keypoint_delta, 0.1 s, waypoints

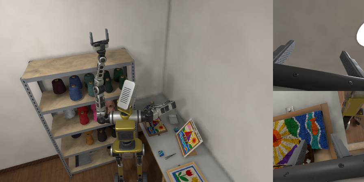R 111 1415 1297, 15 93 -34, -95 4 -32, 57. L -276 318 1186, 5 -100 -8, -80 1 -60, 110. Base. Camera 1473, -2 58 82, 100 3 0

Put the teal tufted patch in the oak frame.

R503449500492503499492497499 L500500499 B500500500
